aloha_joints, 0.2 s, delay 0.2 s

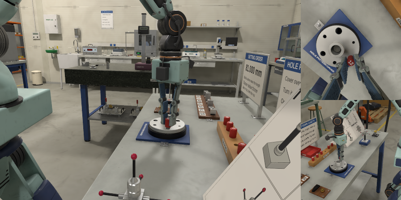R joints -20 31 0 109 0 40 -35, 471 163 73, 1 1 -100, 82 -57 0, 18. Torso joints 388. Base. Camera 440 -460 301, -4 96 -26, 100 5 2
[-0.347, 0.533, 0.006, 1.895, -0.002, 0.703, -0.612, 0.13, 0.388, 0.000, 0.000, 0.000]

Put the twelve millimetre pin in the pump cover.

[-0.348, 0.555, 0.006, 1.895, -0.005, 0.682, -0.610, 0.00, 0.388, 0.000, 0.000, 0.000]
